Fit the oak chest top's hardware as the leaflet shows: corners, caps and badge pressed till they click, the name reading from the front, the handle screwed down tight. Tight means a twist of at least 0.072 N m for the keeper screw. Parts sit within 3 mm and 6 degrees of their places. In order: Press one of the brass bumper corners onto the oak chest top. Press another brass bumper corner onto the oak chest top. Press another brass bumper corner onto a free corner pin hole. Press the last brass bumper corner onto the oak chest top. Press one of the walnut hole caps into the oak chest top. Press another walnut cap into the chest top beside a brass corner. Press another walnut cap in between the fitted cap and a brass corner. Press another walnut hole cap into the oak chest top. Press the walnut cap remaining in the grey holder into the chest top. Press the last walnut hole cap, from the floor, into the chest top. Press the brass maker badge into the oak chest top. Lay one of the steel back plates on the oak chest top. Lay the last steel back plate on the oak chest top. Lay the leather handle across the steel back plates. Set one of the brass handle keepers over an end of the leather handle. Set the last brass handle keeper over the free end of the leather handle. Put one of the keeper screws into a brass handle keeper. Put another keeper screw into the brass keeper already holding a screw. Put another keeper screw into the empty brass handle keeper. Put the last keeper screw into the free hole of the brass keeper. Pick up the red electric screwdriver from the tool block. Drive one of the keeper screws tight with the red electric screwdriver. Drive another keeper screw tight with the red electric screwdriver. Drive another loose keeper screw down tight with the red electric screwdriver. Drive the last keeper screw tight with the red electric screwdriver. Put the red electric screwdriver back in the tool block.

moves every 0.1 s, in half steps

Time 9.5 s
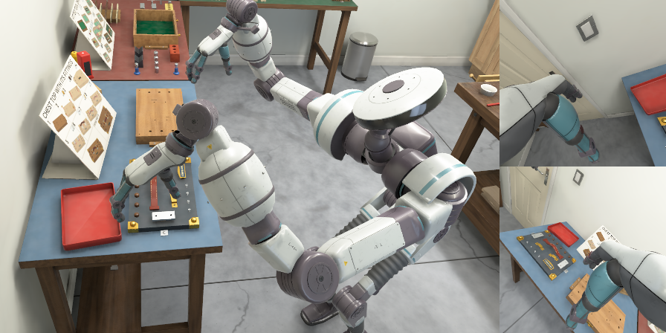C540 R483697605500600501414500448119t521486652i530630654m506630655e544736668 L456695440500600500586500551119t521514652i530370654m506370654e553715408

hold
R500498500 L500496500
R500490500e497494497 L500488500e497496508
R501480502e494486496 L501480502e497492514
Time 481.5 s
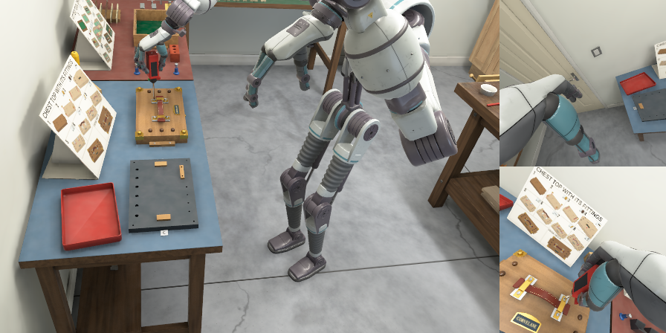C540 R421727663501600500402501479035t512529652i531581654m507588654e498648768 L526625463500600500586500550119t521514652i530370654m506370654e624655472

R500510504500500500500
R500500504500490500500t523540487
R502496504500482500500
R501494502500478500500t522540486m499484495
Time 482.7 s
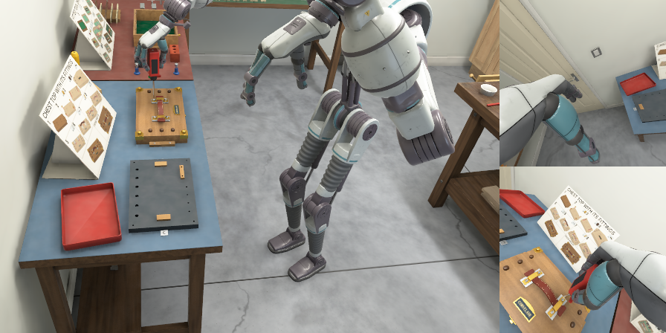C540 R421722664500600500412500452035t525529653i529585655m505584654e503644773 L524624464500600500586500550119t521514652i530370654m506370654e624655472

R532500504501530497500
R524508505501532497500
R519504505501530497500
R519504505501526497500
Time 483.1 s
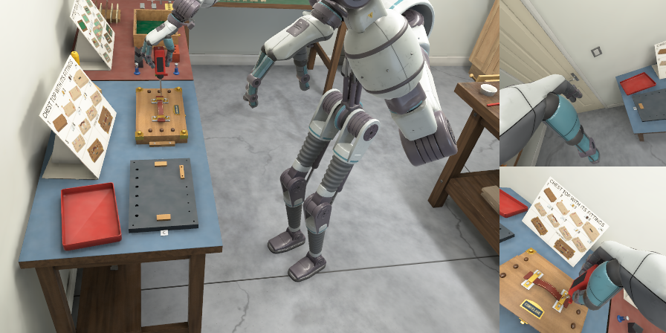C540 R428721665502600500404501472035t525529653i529585655m505584654e503644773 L525625463500600500586500550119t521514652i530370654m506370654e624655472

R521502504500520500500
R526500504
R523500503
R512502502502500499500
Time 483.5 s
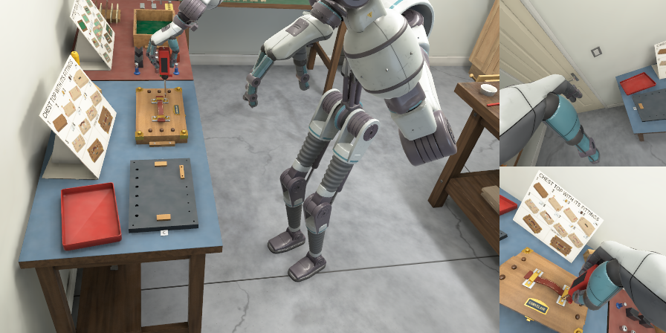C540 R432722665501600499402501481035t525529653i529585655m505584654e504644774 L525625463500600500586500550119t521514652i530370654m506370654e624655472

hold
hold
hold
R500504500504500500500
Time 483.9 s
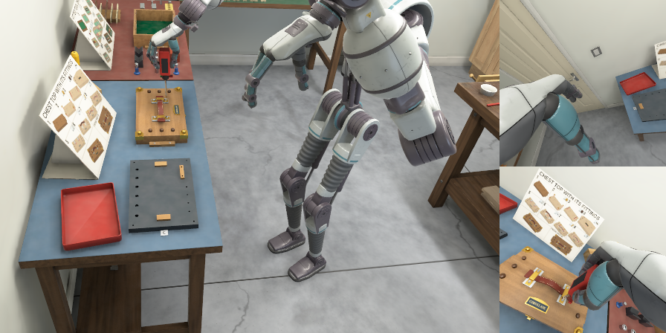C540 R432722666502600500402502481035t525529653i529585655m505584654e504644774 L525625463500600500586500550119t521514652i530370654m506370654e624655472

R498510501508500503500
R497514499
R497512499503500503500
R499512498503500501500
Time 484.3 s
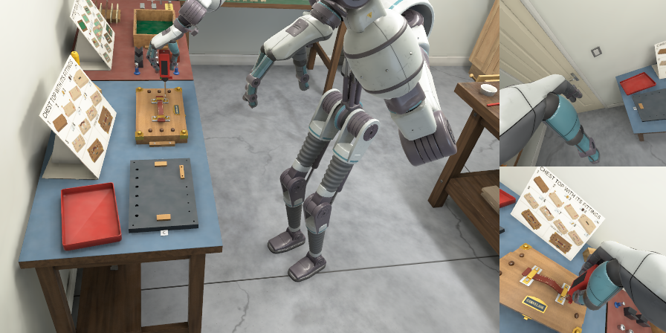C540 R432725666500600503402501481035t525529653i529585655m505584654e503645772 L525625463500600500586500550119t521514652i530370654m506370654e624655472

R502512499t503538487i500475492
R503516501
R501522502
R499524503
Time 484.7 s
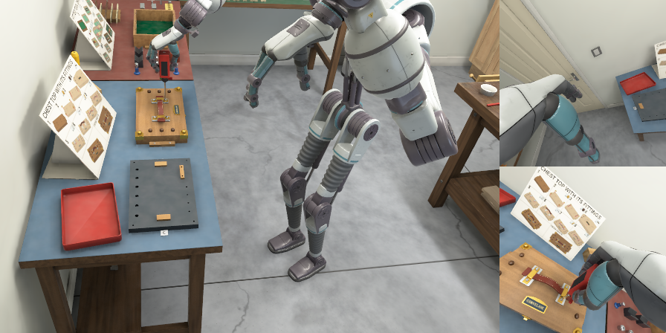C540 R432726665499600504402500481035t525529653i529585655m505584654e502646772 L526625463500600500586500550119t521514652i530370654m506370654e624655472

Rt501538487
hold
hold
hold
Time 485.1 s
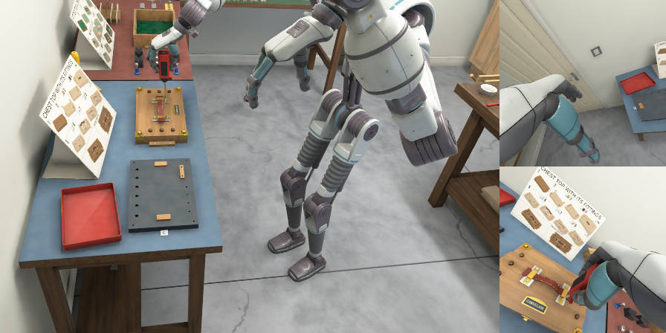C540 R432726665499600504402500481035t524529653i529585655m505584654e502646772 L526625463500600500586500550119t521514652i530370654m506370654e624655472

hold
hold
R502522504
hold
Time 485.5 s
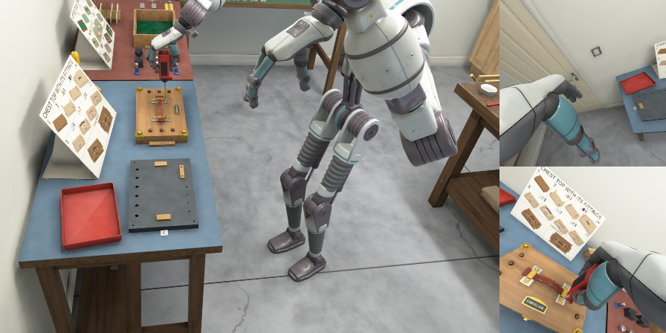C540 R432726665499600504402500481035t524529653i529585655m505584654e502646772 L526625463500600500586500550119t521514652i530370654m506370654e624655472

hold
R500522504
hold
R502522504
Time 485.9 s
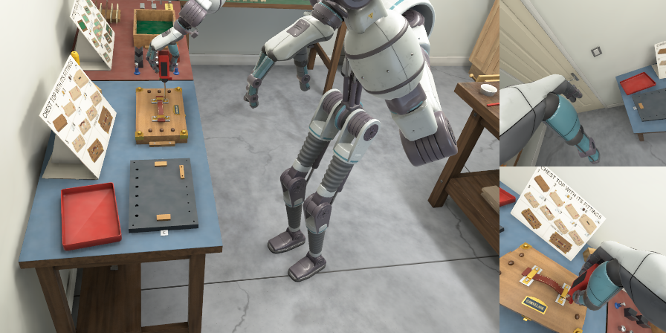C540 R432726665499600504402500481035t524529653i529585655m505584654e502646772 L526625463500600500586500550119t521514652i530370654m506370654e624655472

R502522504
hold
hold
hold
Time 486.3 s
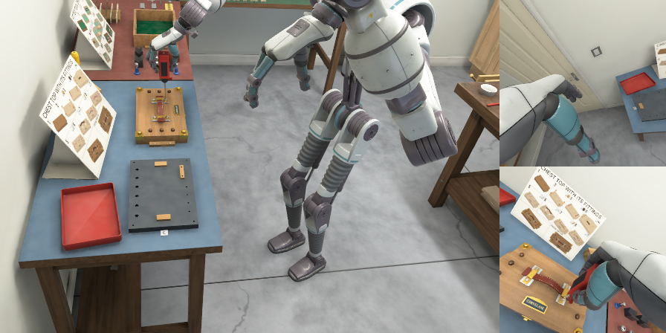C540 R432726665499600504402500481035t524529653i529585655m505584654e502646772 L526625463500600500586500550119t521514652i530370654m506370654e624655472

R502522504
hold
hold
hold
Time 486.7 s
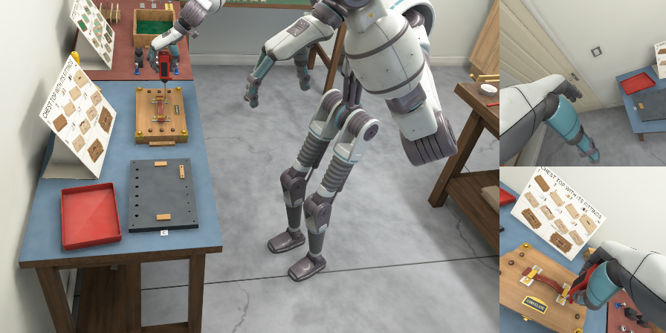C540 R432727665499600504402500481035t524529653i529585655m505584654e502646772 L526625463500600500586500550119t521514652i530370654m506370654e624655472

hold
hold
hold
hold
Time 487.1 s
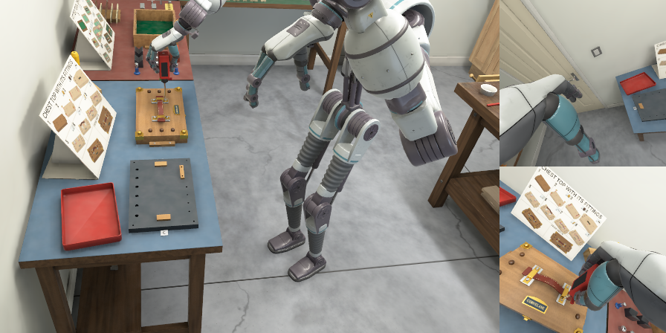C540 R432727665499600504402500481035t521529653i529584655m505585654e502646772 L526625463500600500586500550119t521514652i530370654m506370654e624655472

hold
hold
Rt514539488i500479493m500485495
hold
